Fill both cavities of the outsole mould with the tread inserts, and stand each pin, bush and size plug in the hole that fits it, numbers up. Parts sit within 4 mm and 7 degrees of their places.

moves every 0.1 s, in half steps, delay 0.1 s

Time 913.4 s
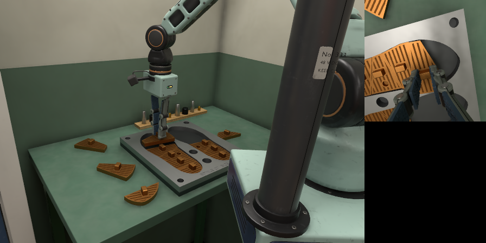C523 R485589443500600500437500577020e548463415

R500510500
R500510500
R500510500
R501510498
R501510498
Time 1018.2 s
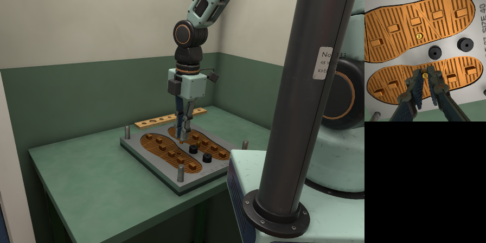C523 R503584429497600504562505422011e549446391

R496526494
R500522500498498499500
R502512501
R500504500500500500500
hold
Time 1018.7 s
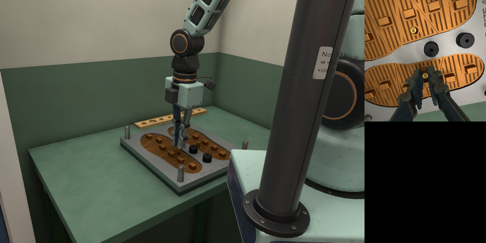C523 R502589428498600503563504422011e546449394

hold
hold
R500502500497500497500
R498506499492500493500
R497508501492500493500
R497510501
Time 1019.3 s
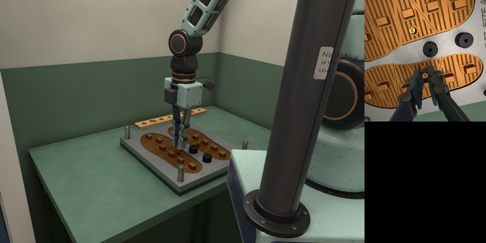C523 R502589427500600500563500422011e544450395

R500512500
R501512498
R500512500
hold
R500502500
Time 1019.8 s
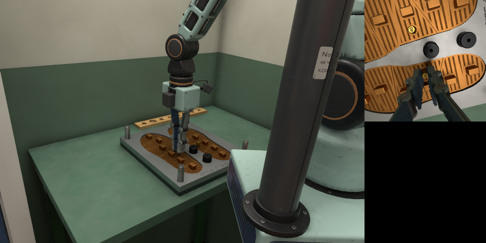C523 R501592428501600499563498422011e543452398

hold
hold
R500500500500500500510
R500500500500500500509
hold
hold
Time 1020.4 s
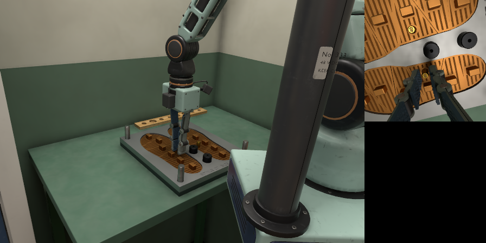C523 R501593428501600499563498422020e542452398

hold
R500494500
R500486500
R500464500
R500438500
R506414494
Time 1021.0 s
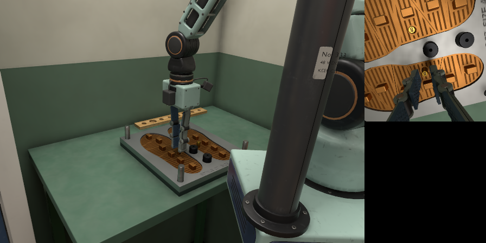C523 R501589428501600499563498422020e544450396

R514400484500500500530
R525396471
R536394460498500499540
R540406453499500497540
R539424457499500497537
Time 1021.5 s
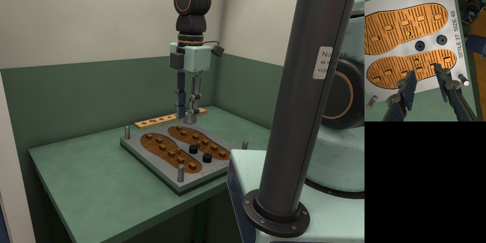C523 R507562422501600499563499422043e557439374

R525454471
R510484489
hold
hold
Re507502511
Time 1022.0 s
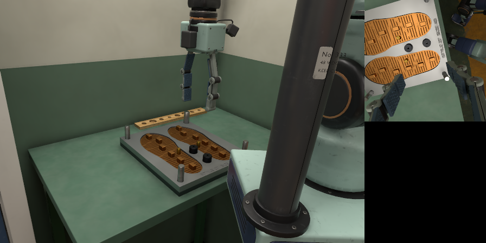C523 R512552416501600499563498422080e562436361

hold
hold
hold
Re508500507
hold
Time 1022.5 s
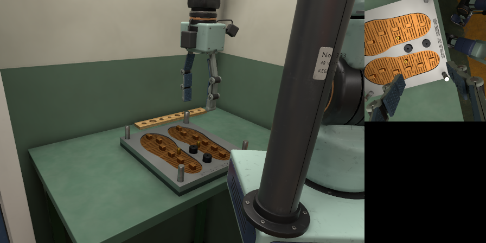C523 R512552416502600499563498422080e563436363

hold
Re511502510
R501498498500500500530
R508490496
R505490491
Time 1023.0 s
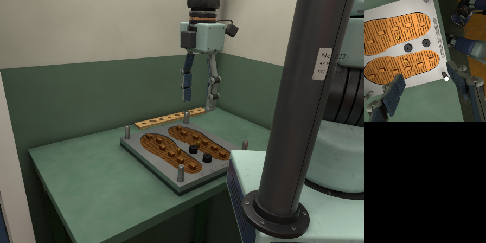C523 R512552416502600499563498422080e565436364

R505494493
hold
hold
hold
hold
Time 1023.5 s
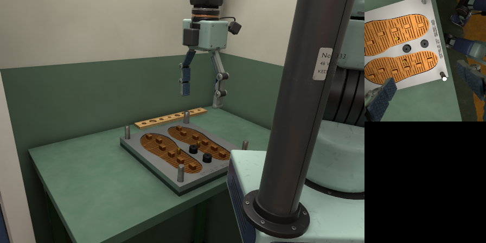C523 R513550414502600499563498422110e563436359

hold
hold
hold
hold
hold
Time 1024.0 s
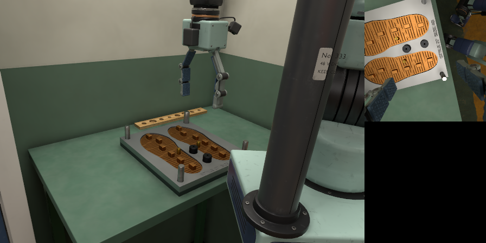C523 R513550414502600499563498422110e563436359

hold
hold
hold
hold
hold
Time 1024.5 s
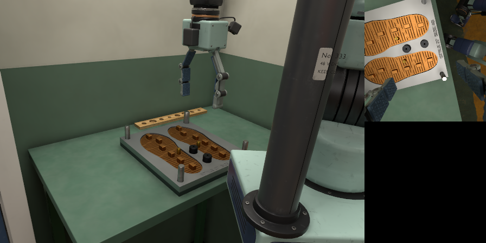C523 R513550414502600499563498422110e563436359

done
